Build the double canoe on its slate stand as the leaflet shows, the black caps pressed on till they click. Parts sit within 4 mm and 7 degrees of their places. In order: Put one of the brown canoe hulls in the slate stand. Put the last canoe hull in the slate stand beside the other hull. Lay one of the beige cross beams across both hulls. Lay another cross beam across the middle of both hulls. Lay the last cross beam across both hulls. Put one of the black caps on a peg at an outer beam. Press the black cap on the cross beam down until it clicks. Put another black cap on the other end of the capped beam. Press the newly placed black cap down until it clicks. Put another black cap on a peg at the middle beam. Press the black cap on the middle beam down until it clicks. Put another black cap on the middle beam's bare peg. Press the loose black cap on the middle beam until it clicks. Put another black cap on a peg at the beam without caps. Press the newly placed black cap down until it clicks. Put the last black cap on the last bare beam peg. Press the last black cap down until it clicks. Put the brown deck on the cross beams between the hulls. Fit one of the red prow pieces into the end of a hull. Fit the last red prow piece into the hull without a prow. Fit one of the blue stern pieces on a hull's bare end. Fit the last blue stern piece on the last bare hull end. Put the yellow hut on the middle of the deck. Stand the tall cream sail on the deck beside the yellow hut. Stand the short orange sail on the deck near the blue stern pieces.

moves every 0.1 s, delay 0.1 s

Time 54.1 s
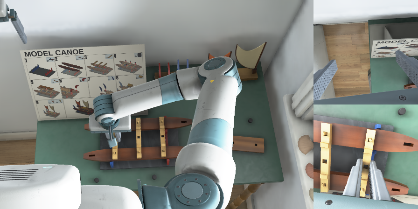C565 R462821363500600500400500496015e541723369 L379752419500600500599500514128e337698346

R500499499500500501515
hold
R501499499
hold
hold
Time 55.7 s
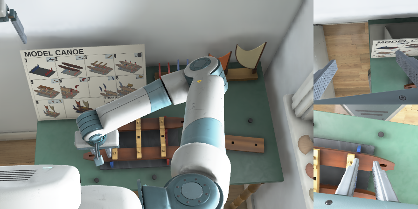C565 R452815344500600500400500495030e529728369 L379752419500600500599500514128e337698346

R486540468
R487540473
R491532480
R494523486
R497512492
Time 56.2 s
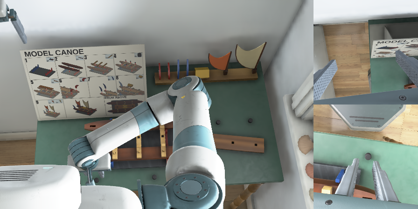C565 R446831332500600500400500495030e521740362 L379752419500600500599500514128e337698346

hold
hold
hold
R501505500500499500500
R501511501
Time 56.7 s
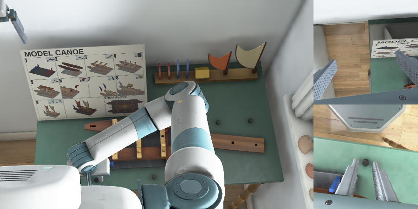C565 R445834331500600500400500495030e520741361 L379752419500600500599500514128e337698346

R502515500
R501514500
R501509499
hold
hold
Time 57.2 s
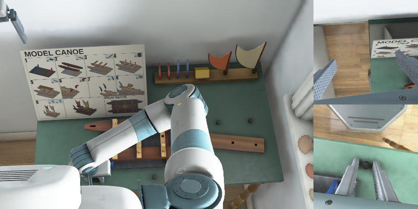C565 R445839331500600500400500494030e520743360 L379752419500600500599500514128e337698346

hold
R501499499500500500470
hold
hold
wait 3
R502493500
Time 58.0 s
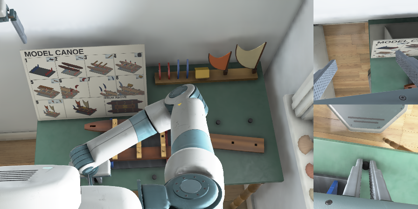C565 R445839331500600500400500494015e520743360 L379752419500600500599500514128e337698346

R503484502
R508471507
R513461512
R518455517500501500500
R521454519
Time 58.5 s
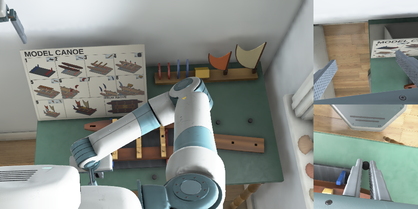C565 R449826335500600500400500494015e525736365 L379752419500600500599500514128e337698346

R521459520
R521466521
R523475522
R524481522
R521487519
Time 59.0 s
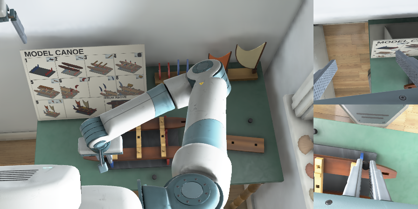C565 R459812344500600500400500495015e537724370 L379752419500600500599500514128e337698346

R516491515
R509495508
hold
hold
hold
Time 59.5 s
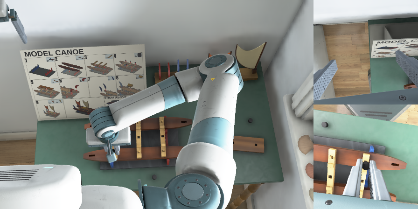C565 R463810348500600500400500495015e542721370 L379752419500600500599500514128e337698346

hold
hold
R501503502
R500507504501501500500
R500510503
R500511501
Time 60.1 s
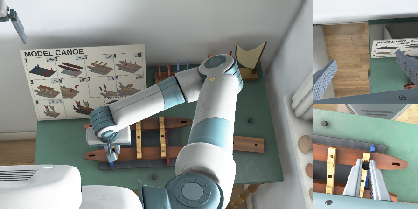C565 R463812350500600500400500495015e541722370 L379752419500600500599500514128e337698346

R500511500
R500511499
R500509499
R501507499
hold
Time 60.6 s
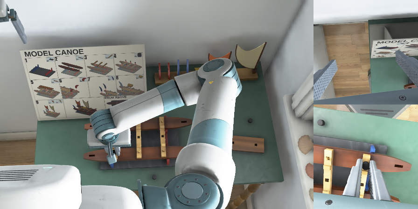C565 R463817350500600500400500496015e541724369 L379752419500600500599500514128e337698346

hold
hold
R500500499500500500510
R500500499500500500507
hold
hold
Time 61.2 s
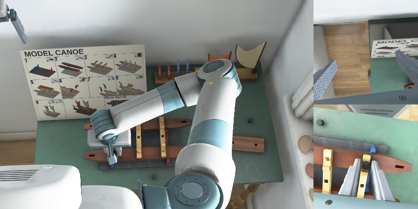C565 R463818350500600500400500496022e541724369 L379752419500600500599500514128e337698346

hold
R501499499
R501498499
R501494499
R501490499
R502488499
R504489500
R509493500
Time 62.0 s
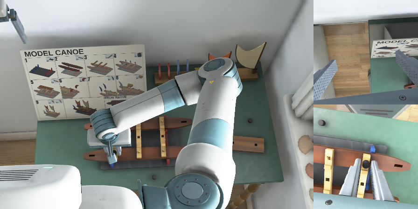C565 R463815350500600500400500496022e542722369 L379752419500600500599500514128e337698346

R513497500
R512502499
R507507499
R503515499
R501519499
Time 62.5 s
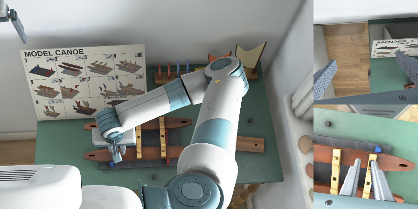C565 R467815350500600500400500496022e545722369 L379752419500600500599500514128e337698346

R501520499
R501517499
R501507499
R501497499
R501495499
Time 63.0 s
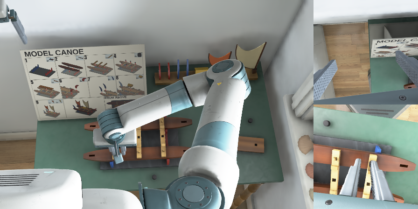C565 R467815350498600500400498496022e546722368 L379753419500600500599500514128e337699346

hold
hold
hold
hold
R508497496500500500508
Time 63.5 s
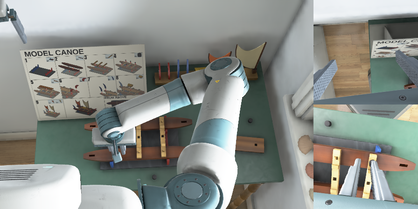C565 R467814350500600500400500496022e545722369 L379752419500600500599500514128e337698346

R516495491
R528495485
R536499479500499500500
R538505479
R534513480
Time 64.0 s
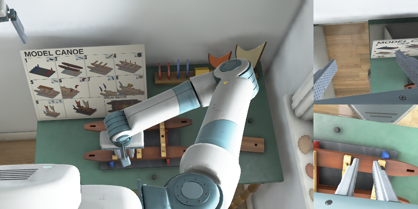C565 R476813345500600500400500495030e556721365 L379752419500600500599500514128e337698346

R533525482
R535535481
R535540480
R533538481
R526530485
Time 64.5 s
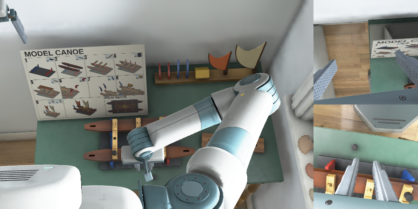C565 R491826337500600500400500495030e568727355 L379752419500600500599500514128e337698346

R518521490
R509511495
hold
hold
hold
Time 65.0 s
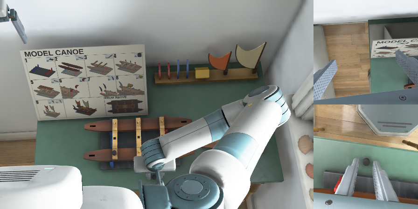C565 R497833333500600500400500495030e571728351 L379752419500600500599500514128e337698346

hold
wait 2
R499500499
R498500499
hold
hold
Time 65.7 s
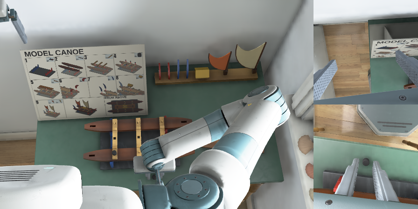C565 R497833333500600500400500495030e571729351 L379752419500600500599500514128e337698346

R500499499
hold
R500500499
R500505499
R500511498
R500514498
R500513499e494504501
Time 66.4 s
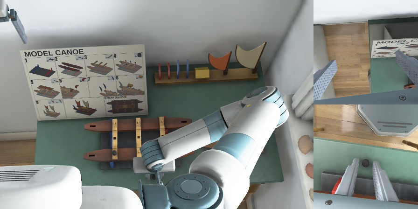C565 R497836333500600500400500495030e570730351 L379752419500600500599500514128e337698346

R500509499
R500504499
hold
hold
R501499499500500500470
hold
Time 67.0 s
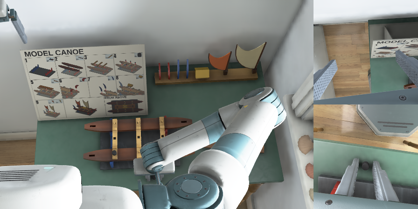C565 R497839333500600500400500495030e569731351 L379752419500600500599500514128e337698346

hold
hold
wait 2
R499493500
R498484502
R494469506
